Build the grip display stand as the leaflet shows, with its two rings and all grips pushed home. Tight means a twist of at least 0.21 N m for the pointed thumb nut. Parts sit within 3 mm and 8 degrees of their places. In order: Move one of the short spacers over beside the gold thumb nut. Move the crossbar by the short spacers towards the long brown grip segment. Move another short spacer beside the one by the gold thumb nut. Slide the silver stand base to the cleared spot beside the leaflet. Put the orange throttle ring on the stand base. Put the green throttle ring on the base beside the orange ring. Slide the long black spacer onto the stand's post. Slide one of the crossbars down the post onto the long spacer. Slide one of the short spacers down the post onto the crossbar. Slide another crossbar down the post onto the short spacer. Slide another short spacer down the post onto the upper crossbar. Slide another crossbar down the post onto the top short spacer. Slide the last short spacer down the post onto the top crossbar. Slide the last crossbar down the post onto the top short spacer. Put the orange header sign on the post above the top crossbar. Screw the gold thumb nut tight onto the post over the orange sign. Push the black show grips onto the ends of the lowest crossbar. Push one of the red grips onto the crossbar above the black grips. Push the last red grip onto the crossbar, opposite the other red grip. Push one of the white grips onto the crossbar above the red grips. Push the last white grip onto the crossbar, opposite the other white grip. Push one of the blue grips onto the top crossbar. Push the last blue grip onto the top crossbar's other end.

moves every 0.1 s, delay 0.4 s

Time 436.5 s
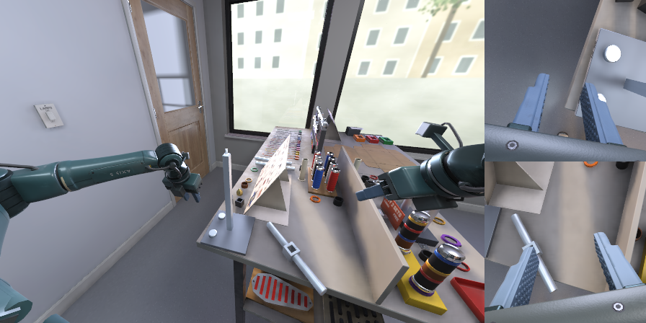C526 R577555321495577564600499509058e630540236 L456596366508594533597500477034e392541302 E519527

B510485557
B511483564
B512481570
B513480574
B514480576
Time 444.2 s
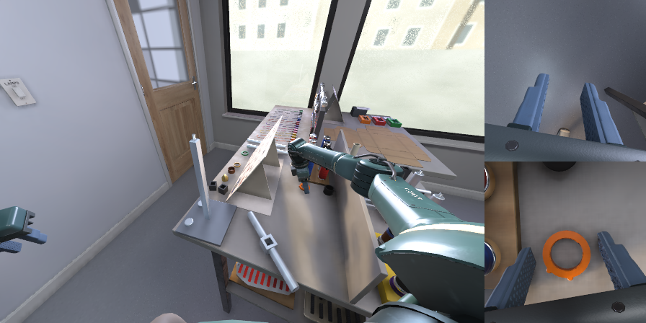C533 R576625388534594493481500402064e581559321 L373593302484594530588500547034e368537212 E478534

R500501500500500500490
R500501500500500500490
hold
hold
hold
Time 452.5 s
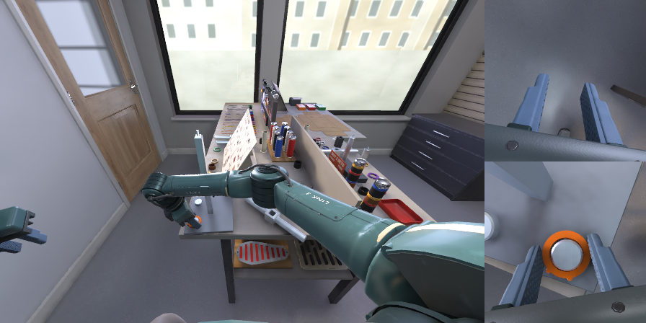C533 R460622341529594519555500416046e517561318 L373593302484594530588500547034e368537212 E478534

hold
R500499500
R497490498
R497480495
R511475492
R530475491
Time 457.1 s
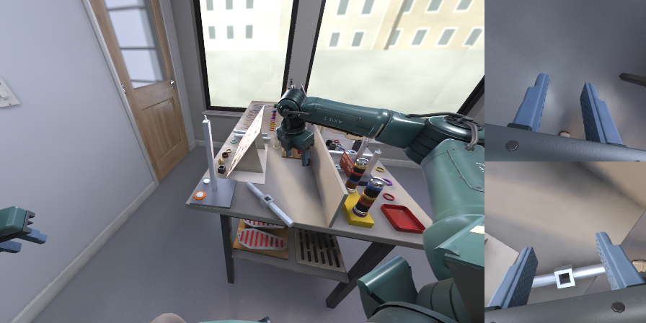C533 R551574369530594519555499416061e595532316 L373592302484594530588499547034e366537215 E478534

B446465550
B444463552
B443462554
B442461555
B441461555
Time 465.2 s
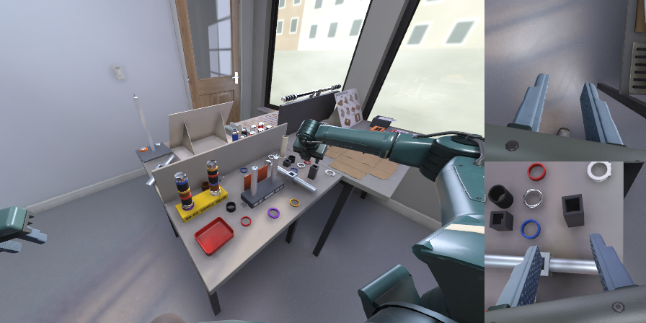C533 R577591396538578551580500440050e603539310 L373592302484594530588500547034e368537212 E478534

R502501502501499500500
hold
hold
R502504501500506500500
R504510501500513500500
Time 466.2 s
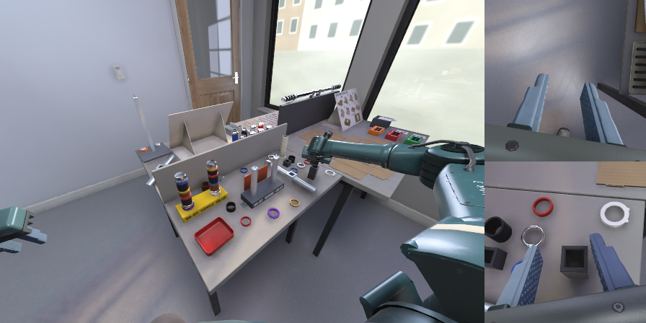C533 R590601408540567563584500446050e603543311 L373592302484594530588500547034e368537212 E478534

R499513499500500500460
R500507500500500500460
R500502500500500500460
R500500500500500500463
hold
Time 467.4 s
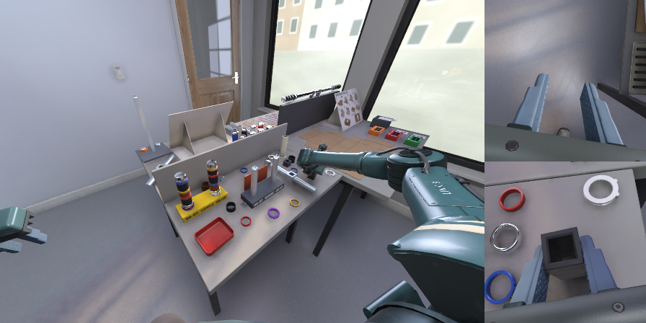C533 R592615408551567554573500431032e594549316 L373592302484594530588500547034e368537212 E478534

R467463482500478500500
R458467477500472500500
R453469476500468500500
R452469475500468501500
R451469474500468501500
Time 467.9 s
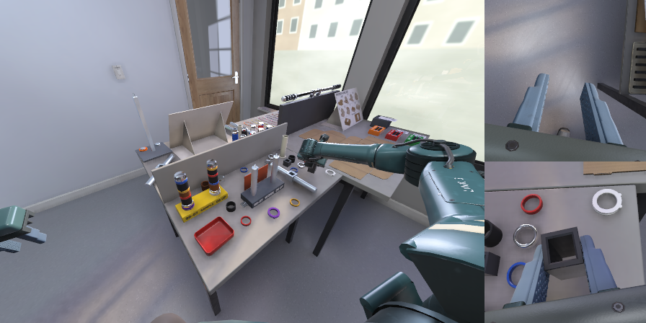C533 R587601406545567559580500440032e600542312 L373592302484594530588500547034e368537211 E478534

R452469473500467500500
R452469473500467500500e510494486
R452469472500468501500e506493490
R452469471500468501500
R452469471500468500500
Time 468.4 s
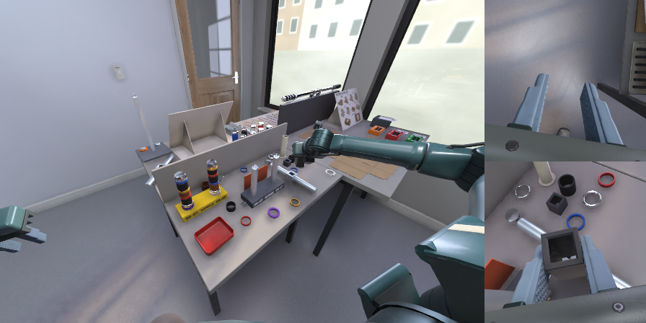C533 R562584393505567574600500493032e613539300 L373592302484594530588500547034e368537212 E478534

R452469470500468500500
R452468470500467501500
R453469469500467501500
R454469469500468501500e486488516
R455469468500469501500
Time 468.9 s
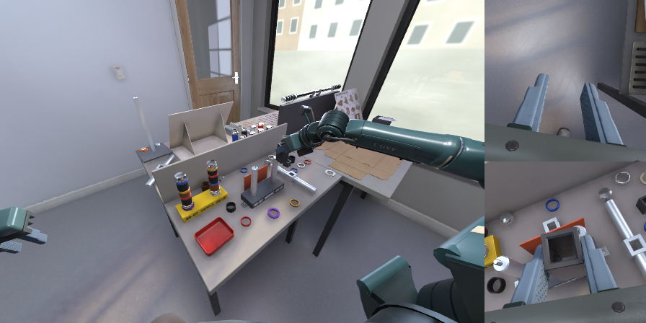C533 R536568377463567564586499551032e616536296 L373593302484594530588500547034e368537212 E478534

R456468468500468501500
R458470468500469500500
R462473471500472500500
R471479477500478501500
R481487485500485501500
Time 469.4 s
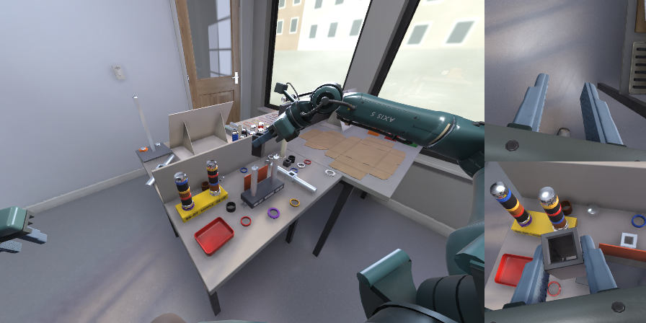C533 R511551360432567531541500591032e609531304 L373592302484594530588500547034e368537212 E478534

R491494493500493500500
hold
hold
hold
B500501504
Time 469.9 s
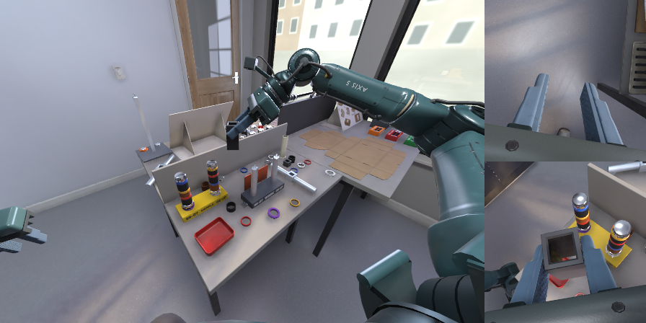C533 R493538346426567497495499600032e596527314 L373592302484594530588500547034e368537212 E478534

B502504514
B504508528
B506512542
B508515554
B509518563
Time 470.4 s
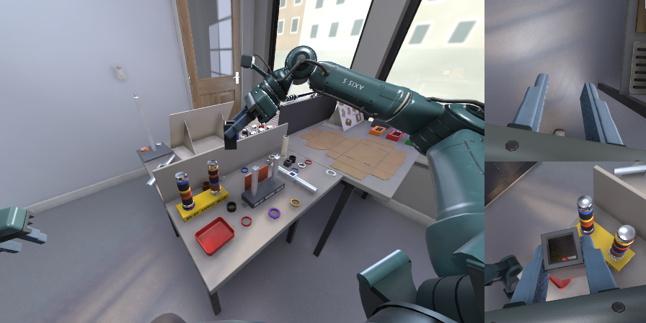C533 R492538345426567496494500600032e596526314 L373592302484594530588500547034e368537212 E478534

B509519569
B509520572
R500499499 B509520571
B509519567
B508517560
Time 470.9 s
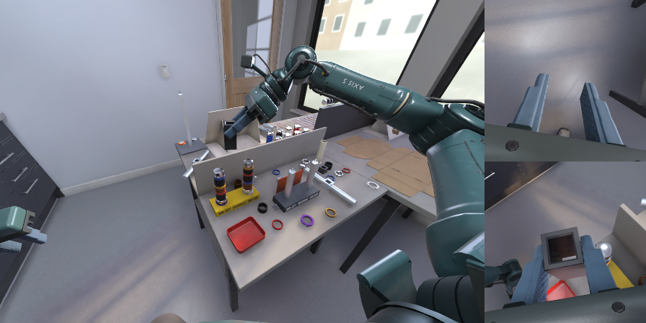C533 R492538345426567496494500600032e599526312 L373592302484594530588500547034e369537215 E478534

B507514551
R501499500500500501500 B506511540
B504507526
B501503511
hold
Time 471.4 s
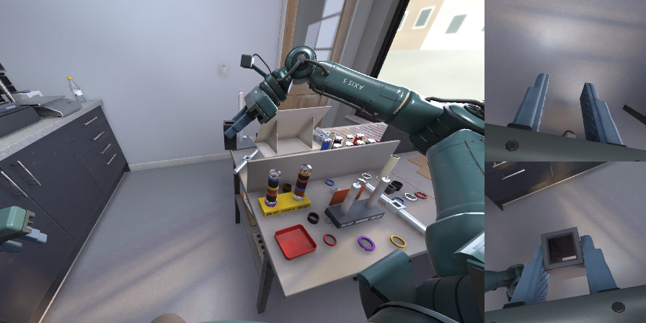C533 R492538345426567496494500600032e598526313 L373593302484594530588499547034e369537214 E478534

hold
hold
hold
hold
hold
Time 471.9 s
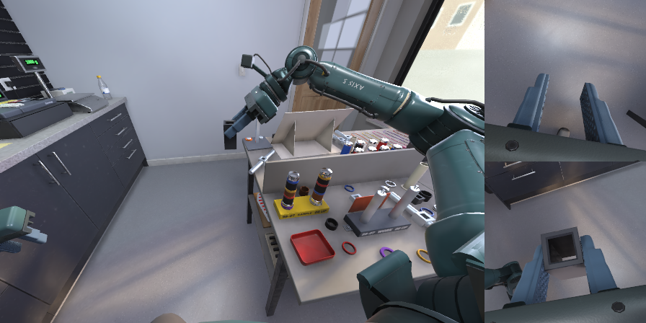C533 R492538346426567496494500600032e595527315 L373592302484594530588500547034e368537211 E478534

hold
B503501498
B507503496
B512505493
B516507491
B519509489
B523511487
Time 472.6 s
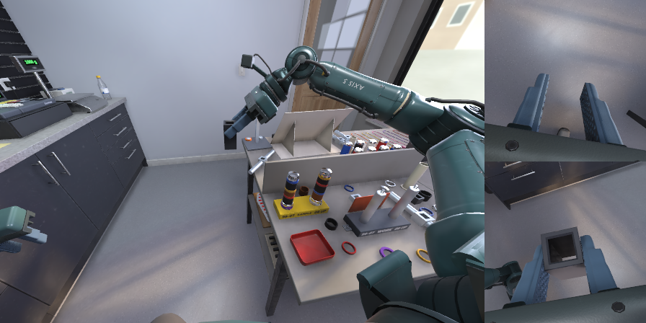C533 R492538345426567496494500600032e595527315 L373592302484594530588500547034e368537212 E478534

B527512485
B530513483
B534515481
B537517479
B541518477
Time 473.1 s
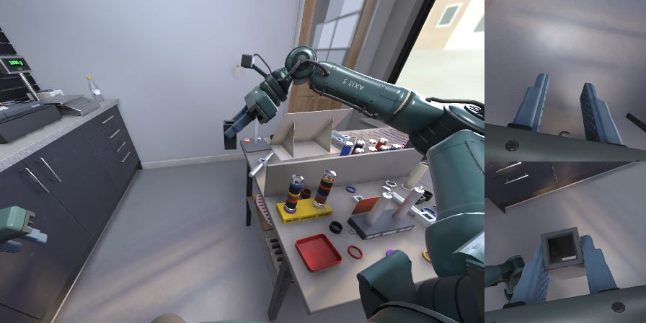C533 R492538345426567496494499600032e595527315 L373592302484594530588500547034e368537212 E478534

B544519475
B547520473
B550521472
B552522470
B555523469
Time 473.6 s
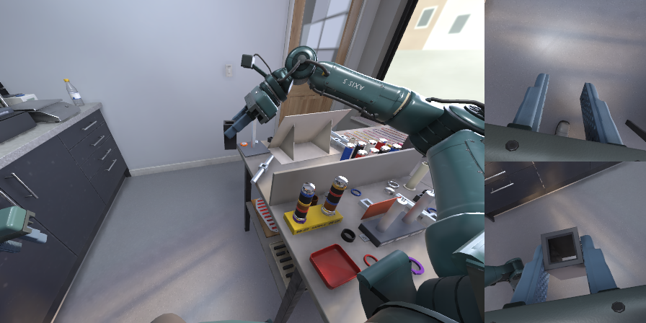C533 R492538345426567496494499600032e595527315 L373592302484594530588500547034e368537212 E478534

B557524468
B559525467
B561526465
B563527464
B565528463
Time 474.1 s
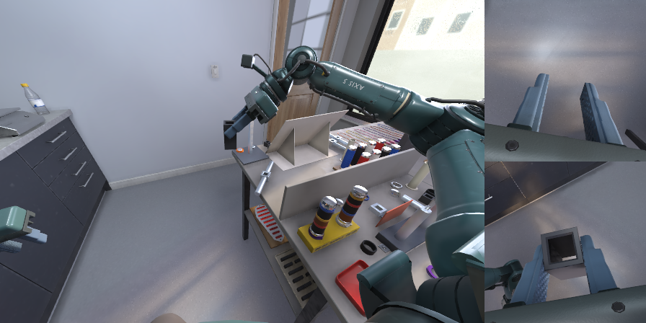C533 R492538345426567496494499600032e595527315 L373592302484594530588500547034e368537212 E478534

B566528463
B567528462
B568528462
B568528462
B569529461
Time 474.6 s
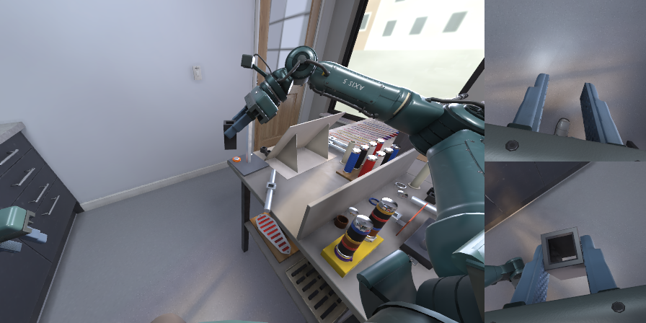C533 R492538345426567496494500600032e595527315 L373592302484594530588500547034e368537212 E478534

B569529461
B569529461
B568528461
B567528462
B567528463
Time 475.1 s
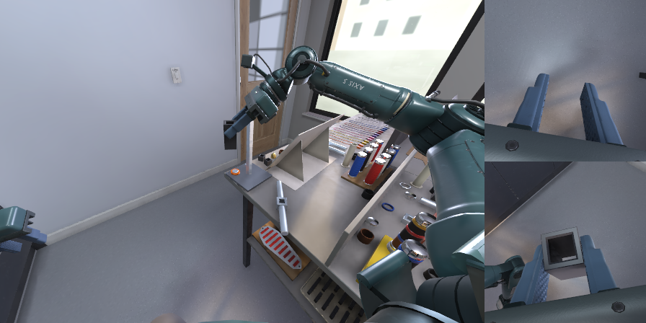C533 R492538345426567496494500600032e595527315 L373592302484594530588500547034e368537212 E478534

B566528463
B564527463
B562526464
B561526465
B559526467
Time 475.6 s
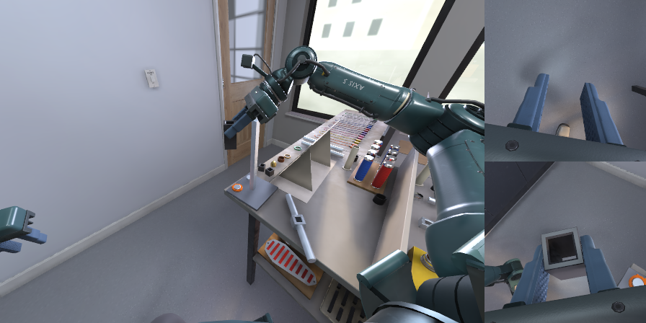C533 R492538345426567496494500600032e595527315 L373592302484594530588500547034e368537212 E478534

B557525468
B555523469
B552522471
B549521472
B546520474
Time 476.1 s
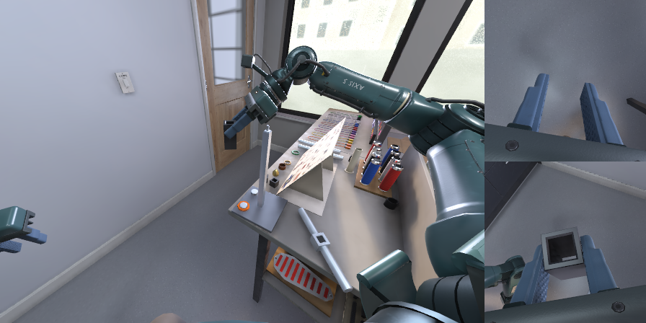C533 R492538345426567496494500600032e596527315 L373593302484594530588500547034e368537211 E478534

B543519475
B540517477
B537516479
B533515482
B529513484
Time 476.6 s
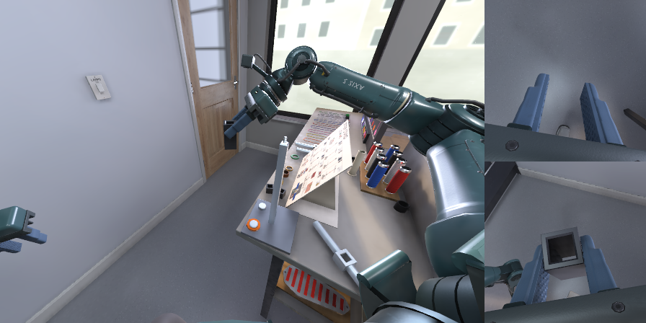C533 R492538345426567496494500600032e596527315 L373593302484594530588500547034e368537212 E478534

B525511485
B522510487
B519508490
B514506492
B510505494
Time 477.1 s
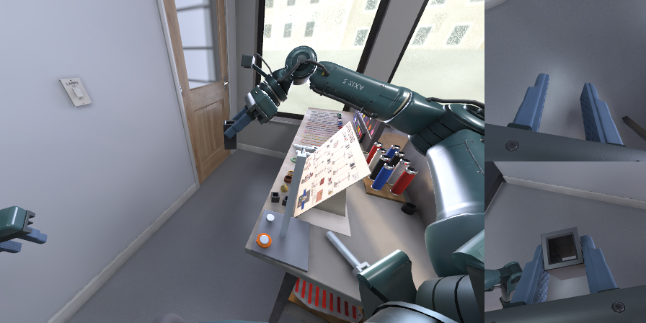C533 R492538345426567496494500600032e596527315 L374593302484594530588500547034e368537211 E478534

B506503496
hold
hold
hold
hold
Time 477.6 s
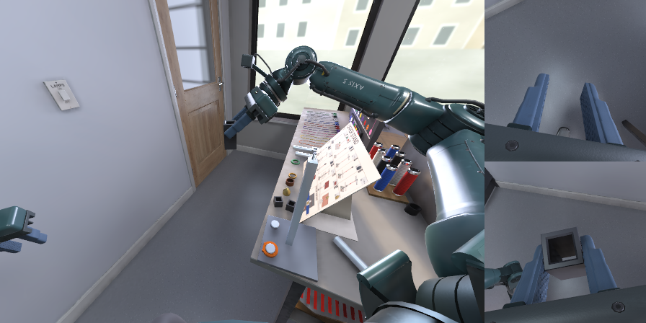C533 R492538345426567496494500600032e595527315 L373592302484594530588500547034e368537211 E478534

hold
hold
hold
B500501499
B502502495
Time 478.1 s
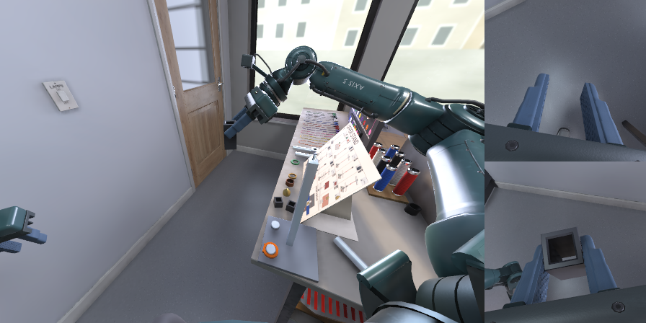C533 R492538345426567496494500600032e595527315 L373592302484594530588500547034e368537212 E478534

B504505490
B505507484
B507510479
B509513474
B511515468
B513517463
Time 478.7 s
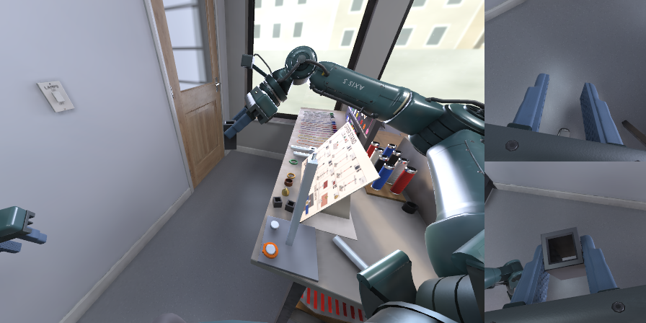C533 R492538345426567496494500600032e595527315 L373592302484594530588500547034e368537211 E478534

B515519459
B517521454
B518523449
B519525445
B521527442
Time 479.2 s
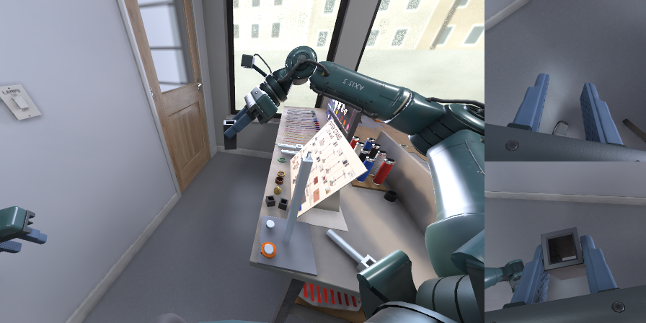C533 R492538345426567496494500600032e595527316 L373592302484594530588500547034e369537209 E478534

B523529438
B524530434
B525531431
B526532428
B527534426
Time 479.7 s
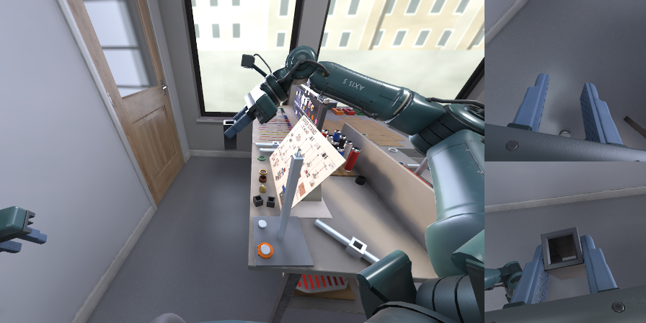C533 R492538345426567496494499600032e595527317 L373592302484594530588500547034e370537208 E478534

B528535424
B529535422
B530536420
B531537418
B531537417
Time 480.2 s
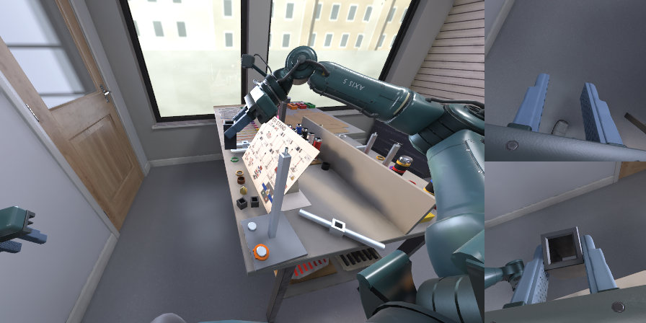C533 R492538345426567496494500600032e595527317 L373592302484594530588500547034e371537207 E478534

B531537417
B531537417
B531537417
B530537418
B530537419
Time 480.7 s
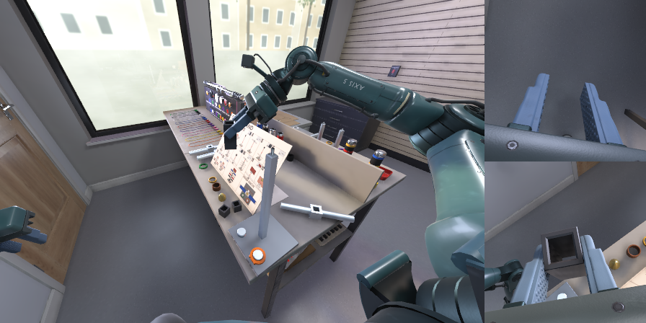C533 R492538345426567496494500600032e595527317 L373593302484594530588500547034e371537207 E478534

B529536420
B529535422
B528534424
B527534426
B526533428
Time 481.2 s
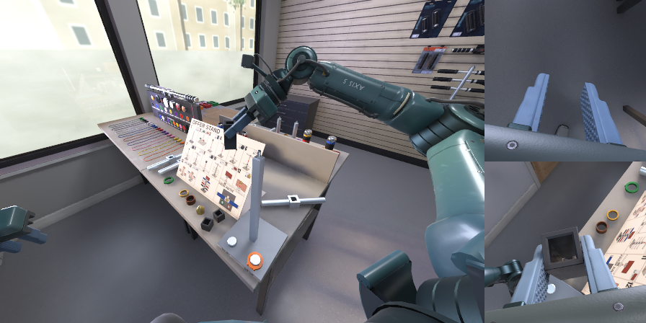C533 R492538345426567496494499600032e595527317 L373592302484594530588500547034e371537207 E478534

B525531431
B524530434
B523528438
B521527441
B520525445
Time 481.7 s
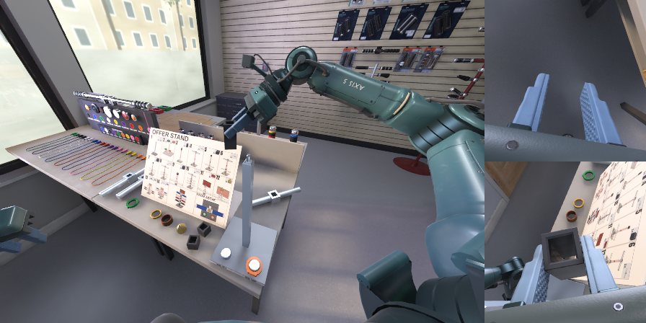C533 R492538345426567496494500600032e595527317 L373593302484594530588500547034e371537208 E478534

B518523450
B516521455
B514519459
B513517464
B511515469
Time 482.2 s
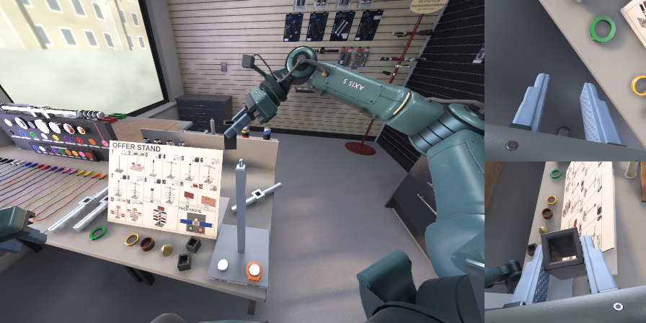C533 R492538345426567496494500600032e595527316 L373592302484594530588500547034e370537209 E478534

B509512474
B507510479
B505507484
B504505490
B502502495
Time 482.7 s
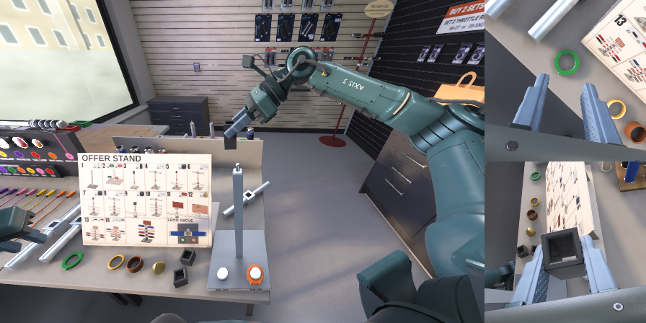C533 R492538345426567496494500600032e595527316 L373593302484594530588500547034e369537210 E478534

hold
hold
hold
hold
E504500
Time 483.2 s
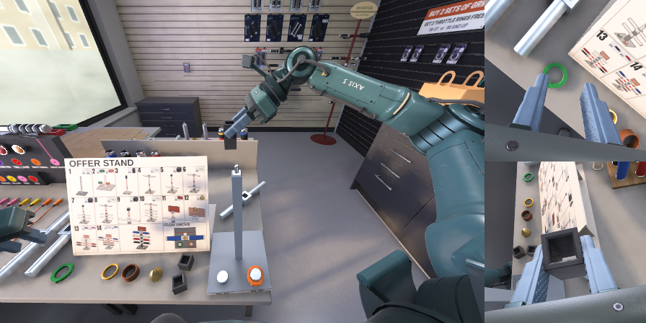C533 R492538345426567496494500600032e595527315 L373593302484594530588500547034e368537211 E478534

E524500
E555500
E584500
E598500
E590500
E562500
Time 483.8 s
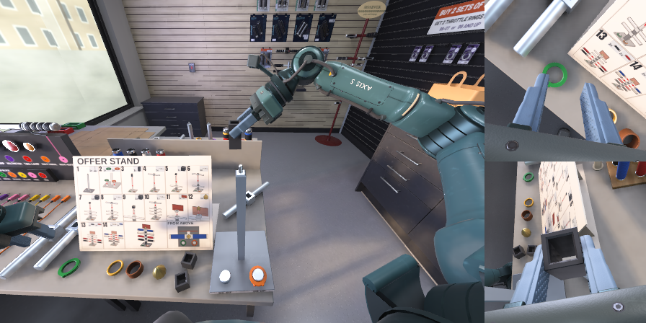C533 R498538346426567500499500600032e600527310 L378592309486594531590500543034e367537219 E481534

hold
hold
hold
hold
hold
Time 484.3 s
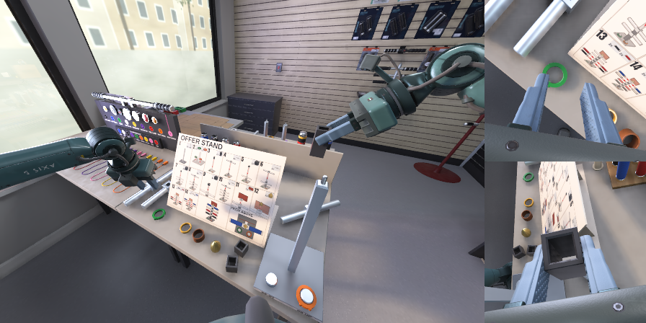C533 R549538335432567531542500591032e626527260 L424592353500594534600500500034e377537276 E506534

hold
L499509502492500500531
L498520504483499500500
L496529507475499501500
L496532507471499501500
L497526506474500500500
L498518504482500500500
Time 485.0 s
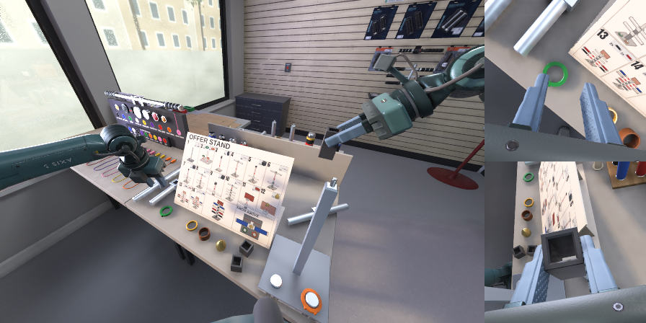C533 R552538334433567533544500590032e627527257 L427594355501596530600500498034e379537281 E507534

L498509502491499500500
hold
hold
hold
L500502499505505499500
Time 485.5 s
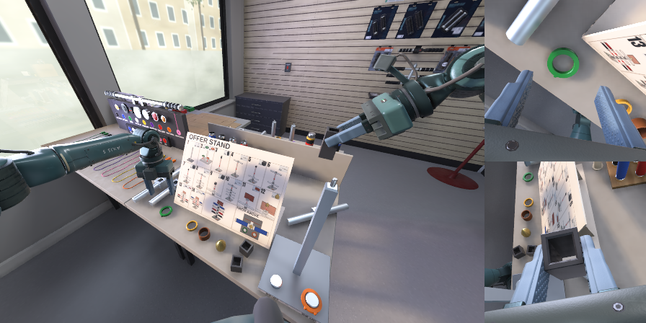C533 R552538334433567533544500590032e627527256 L426608358500599485600500499065e395542298 E507534

L500505498510511497500
L499507496515517496500
L500508496518521495500
L501508495520522494500
L502508495520522493500
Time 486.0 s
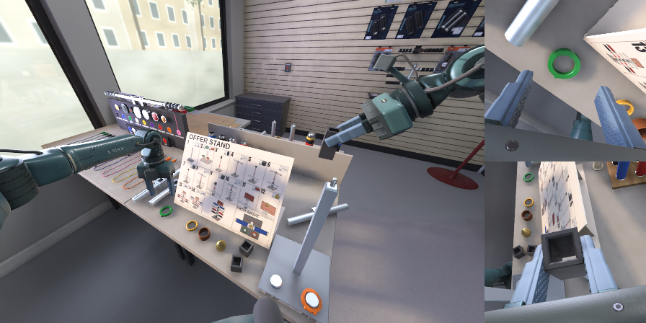C533 R552538334433567533544500590032e627527256 L426609358500599485600499497065e395542298 E507534

L502513495518521494500
L501519496516518495500
L500524498510510497500
L500526500
L501523501
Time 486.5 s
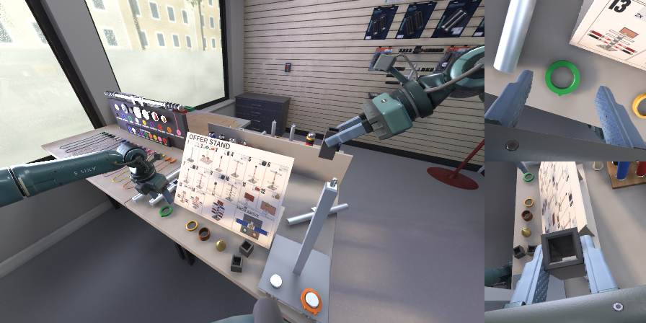C533 R552538334433567533544500590032e627527257 L426613356511598517591497459065e382544284 E507534

L500516500e503501505
L500508499
L500502500500500500460
L500501500500500500460
L500501500500500500460
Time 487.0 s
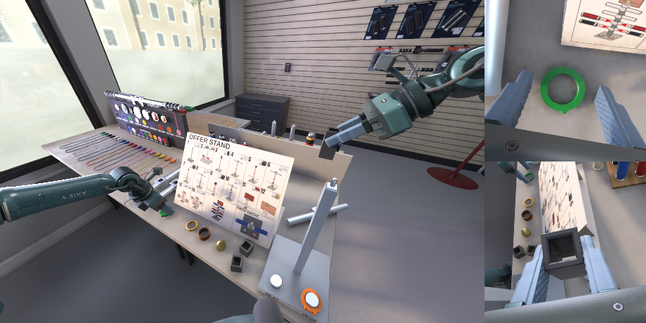C533 R552538334433567533544500590032e627527257 L426626355519594529583501444065e379548279 E507534

L499501500500500500460
L500501500500500500460
L500501500500500500490
L500501500500500500490
L500501500500500500490
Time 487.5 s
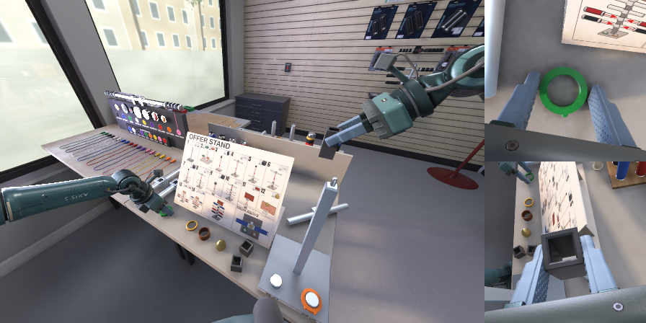C533 R552538334433567533544500590032e627526257 L426627355519594529583501444046e379547279 E507534

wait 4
L500490500
L502478499
L511468494500501500500
L522466486
L535471478499501500500
L545477473499502500500
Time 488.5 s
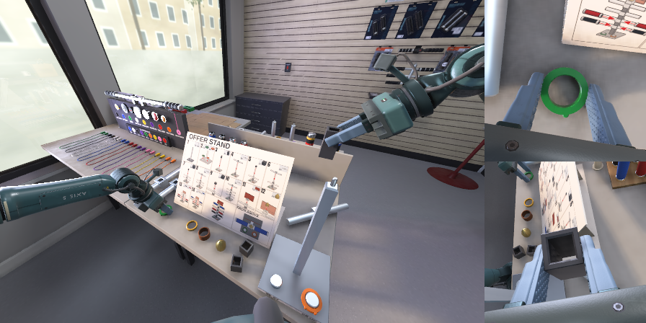C533 R552538334433567533544500590032e627526257 L426624354519594529583501444045e379547279 E507534

L549482470
L549485469500502500500
L549488469500502500500e514498520
L550492469499502500500e519497526
L551495469499502500500e524499530
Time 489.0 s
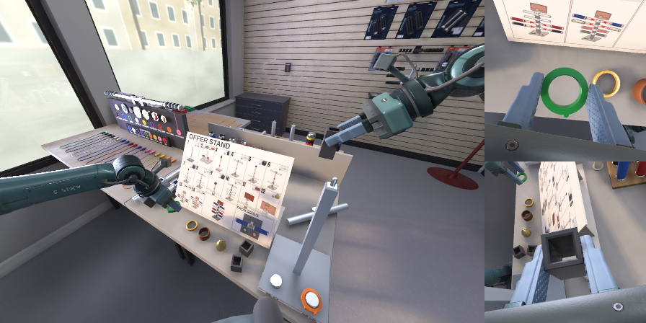C533 R552538334433567533544500590032e627526257 L444609344520594528581500442045e378543278 E507534

L551498469500502500500
L551500469500502500500
L550503469500502500500
L550505469500502500500e548508533
L550508469499502500500e553510530
